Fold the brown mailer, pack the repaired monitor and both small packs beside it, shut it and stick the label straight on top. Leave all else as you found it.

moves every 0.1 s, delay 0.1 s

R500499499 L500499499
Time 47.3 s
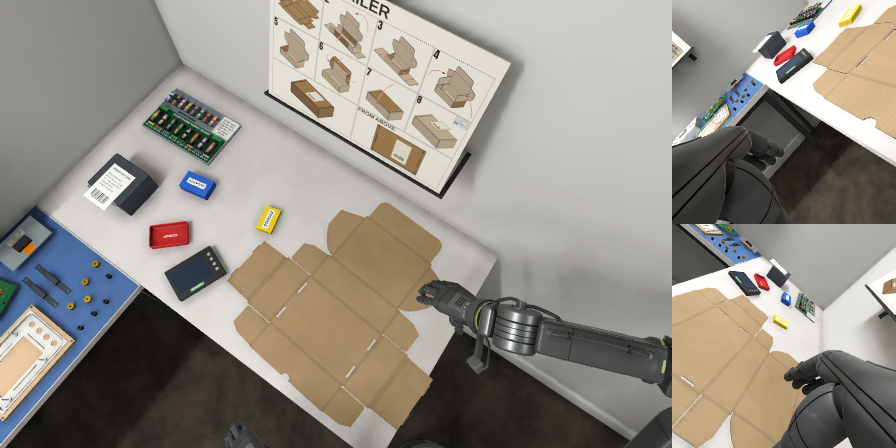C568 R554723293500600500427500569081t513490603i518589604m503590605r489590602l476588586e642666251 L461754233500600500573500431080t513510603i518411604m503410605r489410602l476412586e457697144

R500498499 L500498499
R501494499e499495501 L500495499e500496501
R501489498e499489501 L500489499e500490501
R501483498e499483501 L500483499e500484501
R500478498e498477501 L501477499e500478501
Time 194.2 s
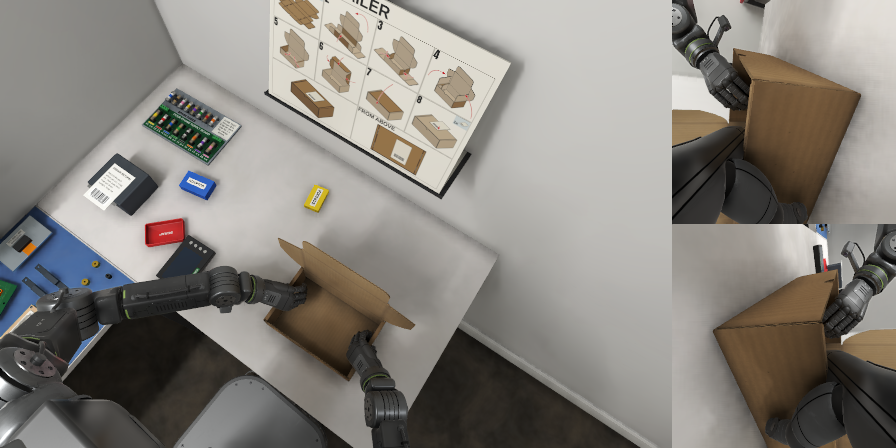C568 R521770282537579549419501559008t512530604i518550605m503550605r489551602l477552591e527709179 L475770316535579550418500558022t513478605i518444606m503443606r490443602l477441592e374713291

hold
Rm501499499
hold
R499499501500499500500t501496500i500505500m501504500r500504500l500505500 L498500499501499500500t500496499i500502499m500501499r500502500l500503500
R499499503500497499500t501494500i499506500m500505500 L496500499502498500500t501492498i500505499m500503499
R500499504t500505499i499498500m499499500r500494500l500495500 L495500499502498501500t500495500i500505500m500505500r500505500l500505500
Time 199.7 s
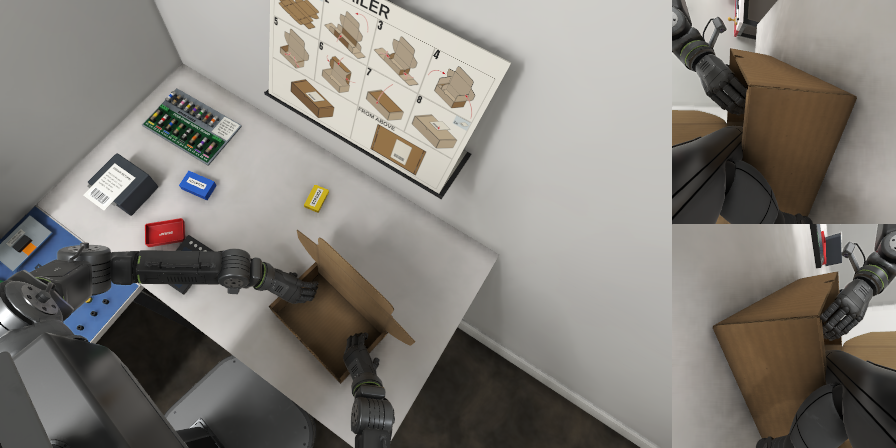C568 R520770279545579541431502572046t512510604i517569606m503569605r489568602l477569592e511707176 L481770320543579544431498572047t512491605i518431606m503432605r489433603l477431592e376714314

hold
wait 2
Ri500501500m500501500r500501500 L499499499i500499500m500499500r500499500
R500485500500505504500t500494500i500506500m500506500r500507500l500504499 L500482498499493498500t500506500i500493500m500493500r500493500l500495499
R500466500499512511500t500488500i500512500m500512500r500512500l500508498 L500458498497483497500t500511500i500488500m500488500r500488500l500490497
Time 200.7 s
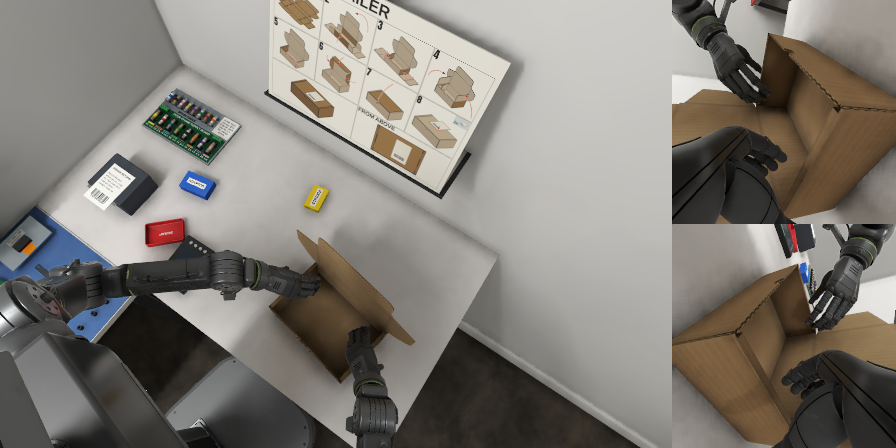C568 R521755277538587533446492584077t512495605i518584606m503584605r489585603l477582589e509706171 L479752321535579550414505551072t512503605i518418606m503419605r490418602l477418589e370719301

R505468455498523521500 L445480543495465494500
R506481447498523521500 L441491546496465494500
R506491443498523520500e490468451 L440498548496466494500
R506496440498523520500e488463451 L441502550495466495500
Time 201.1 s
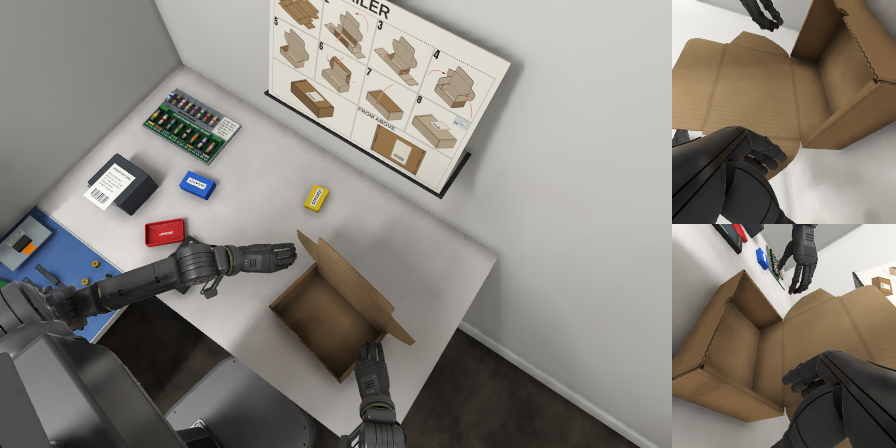C568 R522745263523594523473483595078t512494605i518585606m503585605r489585602l476584588e507698156 L462745335520581555402514514073t512504605i518418606m503418605r490418602l477418589e361718289

R506498439498523520500 L443505552495466494500
R506499439498523521500 L444508555495466495500
R504500453499518516500 L446509556495466495500
R503500472 L447510557495466495500e520510484
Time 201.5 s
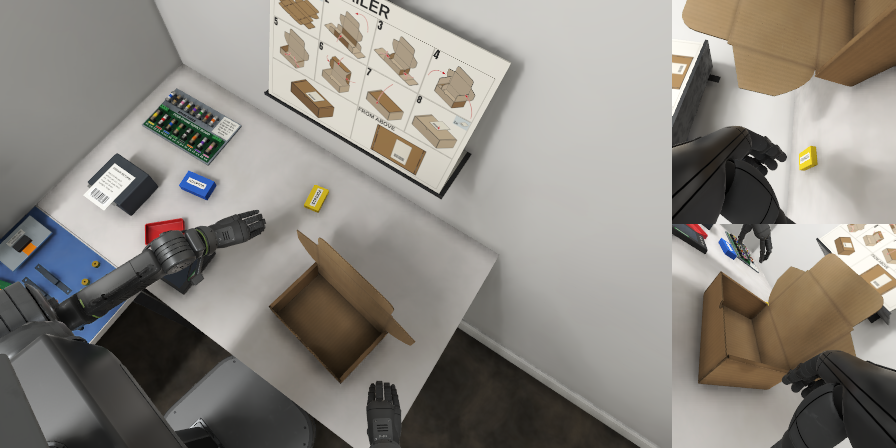C568 R523745243506598518502482598078t512494605i518585606m503585605r489585602l476584588e504684142 L444747352504584555405520477073t512504605i518418606m503418605r490418602l477418589e359718281

L448510558495466494500
L448511558495466494500
L448512558495466494500
L448513557495466494500e526508518
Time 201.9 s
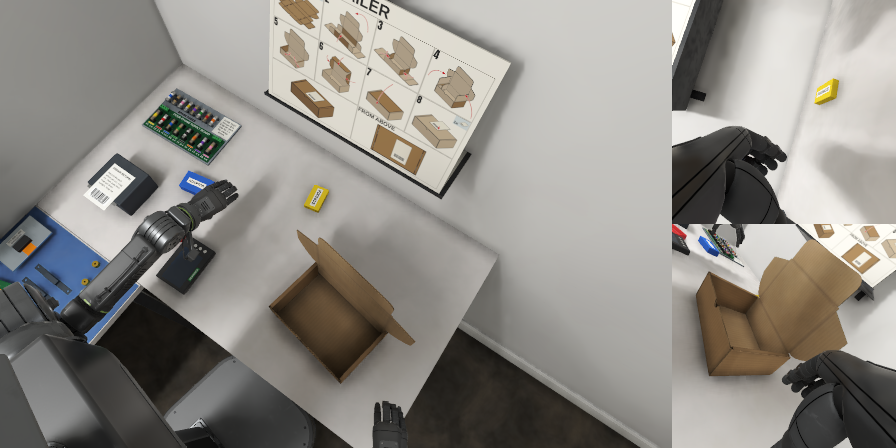C568 R524745238502598518509482598078t512494605i518585606m503585605r489585602l476584588e503681141 L427750371490587548421523443073t512504605i518418606m503418605r490418602l477418589e367722280

L452521554495465494500e530507521
L458532548495466495500e530506524
L470531534496473496500e524504519
L483521519
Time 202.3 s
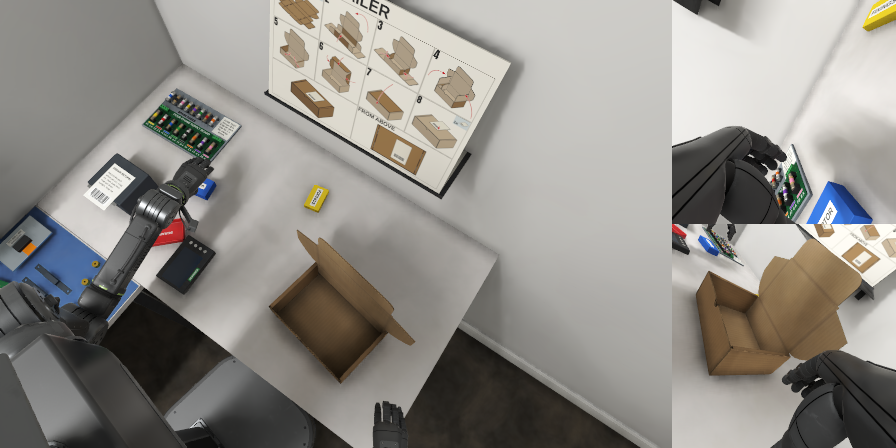C568 R524745238502598518509482598078t512494605i518585606m503585605r489585602l476584588e503681141 L412758388480591537450523417073t512504605i518418606m503418605r490418602l477418589e376724287

hold
hold
hold
hold
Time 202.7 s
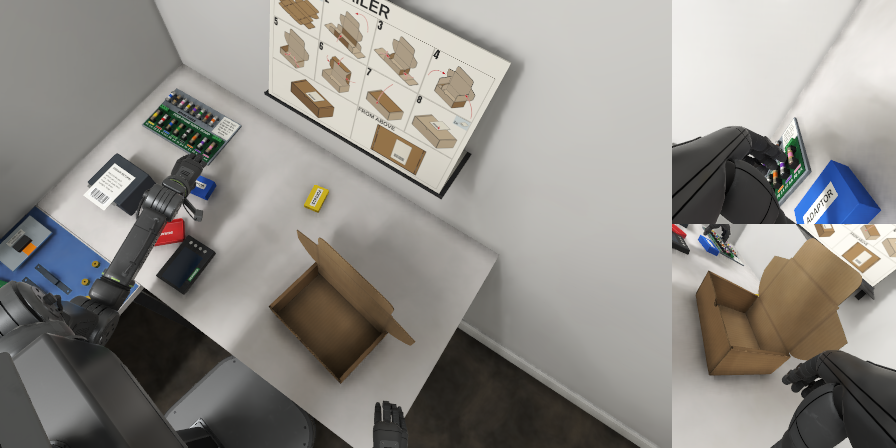C568 R524745238502598518509482598078t512494605i518585606m503585605r489585602l476584588e503681141 L409761391478592534458522412073t512504605i518418606m503418605r490418602l477418589e377724288

hold
hold
L499500500
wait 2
L499511500
L499522499
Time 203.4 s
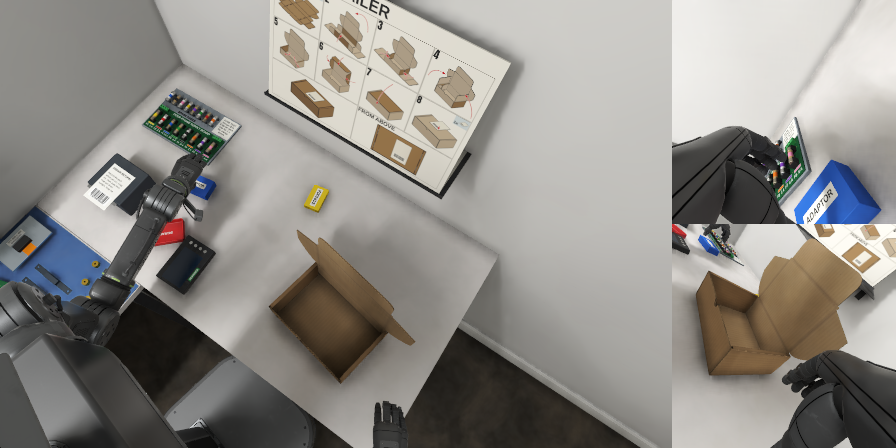C568 R524745238502598518509482598078t512494605i518585606m503585605r489585602l476584588e503681141 L409762391478591534458522412073t512504605i518418606m503418605r490418602l477418589e378724288

L499530499e502500501
L498531498e499499503
L498523499e497498503
Lt500498500i500502500m500503500r500502500l500502501e498499502
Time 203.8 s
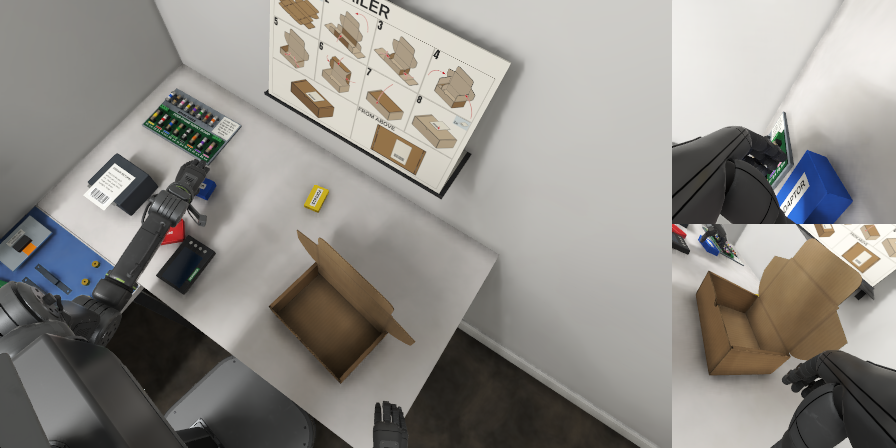C568 R524745238502598518509482598078t512494605i518585606m503585605r489585602l476584588e503681141 L409772391478591534458522412073t512504605i518418606m503418605r490418602l477418589e378724289

L499505499t500493500i500507500m500508500r500508500l500507503
Lt500489500i500511500m500512500r500511500l500511503
Lt501489500i500510500m500512500r500511500l500511502
Lt501490500i500510500m500511500r500511500l500508500
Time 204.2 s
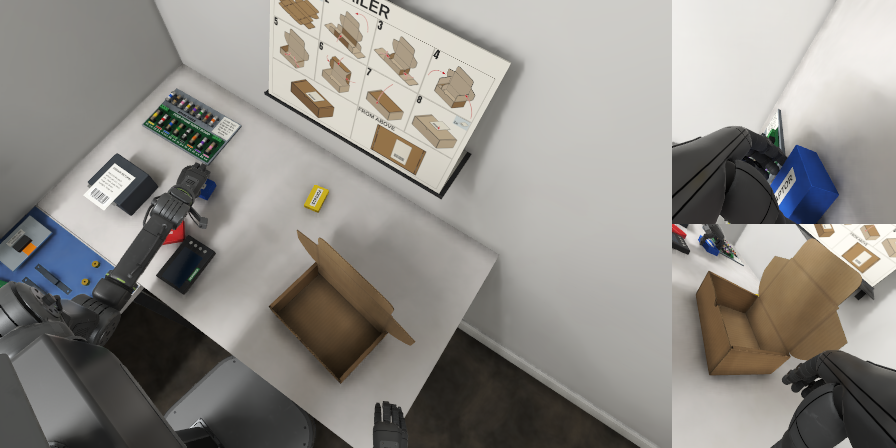C568 R524745238502598518509482598078t512494605i518585606m503585605r489585602l476584588e503681141 L409773391478591534458522412053t512494605i518428606m503429605r490428602l477429592e378724289

Lt500494500i500509500m500505500r500505500
Lt500496500i500499500m500500499r500503500
Lt501490499i500500499m500501499
Lt501484499i499503499m500503499
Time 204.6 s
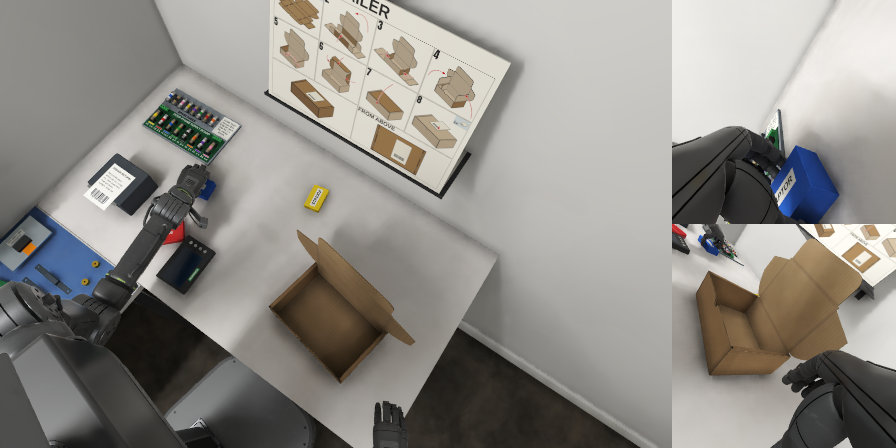C568 R524745238502598518509482598078t512494605i518585606m503585605r489585602l476584588e503681141 L409773391478591534458522412050t512493605i518430606m503430605r490433602l477432591e378724289

Lt501486499i499506499
Lt500485498i500509499m501509499r500505500l500503500
Li500510499l500504500
hold
Li500508499r500503500
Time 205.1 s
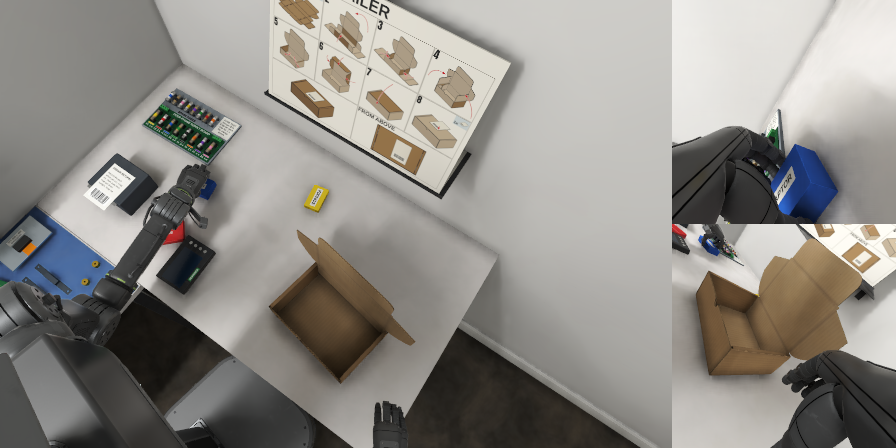C568 R524745238502598518509482598078t512494605i518585606m503585605r489585602l476584588e503681141 L409773391478591534458522412048t513492604i518432605m504431605r490435603l477435591e378724289

L499499500
L499494500
L499486500
L499473500
